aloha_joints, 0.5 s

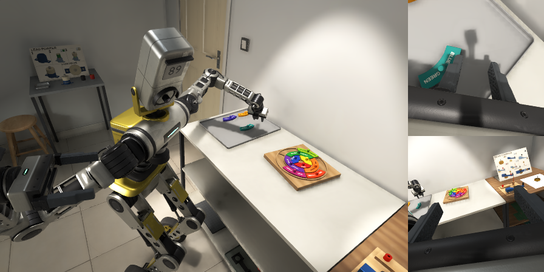R joints 128 130 -60 113 -25 85 -27, 162 -398 451, 73 68 -7, 68 -73 3, 110. L joints 33 101 -51 97 -121 72 98, 319 664 92, 4 58 -81, 100 -6 0, 40. Torso joints 319. Base. Camera 517 -623 786, -34 76 -55, 91 42 3
[0.571, 1.758, -0.895, 1.698, -2.104, 1.258, 1.708, 0.36, 2.230, 2.275, -1.047, 1.981, -0.435, 1.482, -0.472, 1.00, 0.319, 0.000, 0.000, 0.000]

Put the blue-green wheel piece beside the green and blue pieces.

[0.596, 1.584, -0.787, 1.528, -2.094, 1.696, 2.100, 0.36, 2.230, 2.275, -1.047, 1.981, -0.435, 1.482, -0.472, 1.00, 0.319, 0.000, 0.000, 0.000]
